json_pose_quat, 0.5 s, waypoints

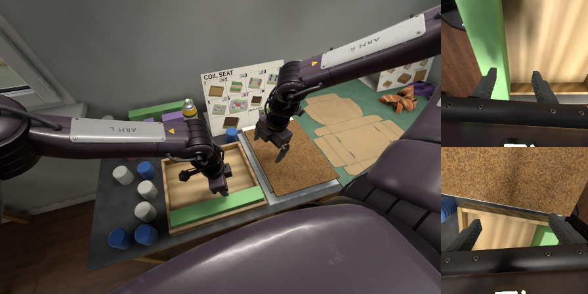R 385 -351 173, 0 0 -100, -99 -13 0, 110. L 341 -150 127, -7 -23 -97, 96 -28 0, 57. Base. Head -25 54. Camera 120 -34 691, 53 -25 -81, -43 -90 0
{"right": {"position": [0.385, -0.351, 0.173], "rotation": [0.000, 0.751, -0.660, -0.003], "gripper": 0.110}, "left": {"position": [0.341, -0.150, 0.127], "rotation": [0.072, 0.794, 0.595, -0.099], "gripper": 0.057}, "base": [0.000, 0.000, 0.000], "head": [-0.442, 0.936]}

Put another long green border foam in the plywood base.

{"base": [0.105, -0.003, -0.233]}
